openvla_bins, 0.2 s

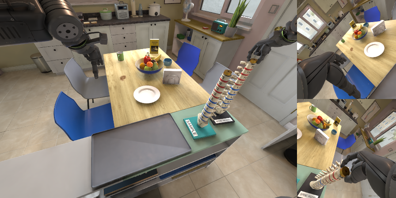R 487 -179 543, -1 72 69, 5 -69 72, 4, tips -2 28 104, 26 51 104, 6 38 58, -9 35 52, -18 34 48. L -189 -114 444, 0 72 69, 14 69 -71, 81, tips 13 10 103, 18 -89 104, 3 -90 105, -11 -90 102, -24 -88 86. Base. Head -8 44. Camera 662, 0 -72 -70

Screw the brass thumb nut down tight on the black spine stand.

128 128 128 128 128 128 0 131 128 128 127 126 128 128 128 128 128 128 128 128 128 128 128 128 128 128 128 128 255 128 128 128 128 128 128 128 128 128 128 128 128 128 128 128 128 128 128 128 128
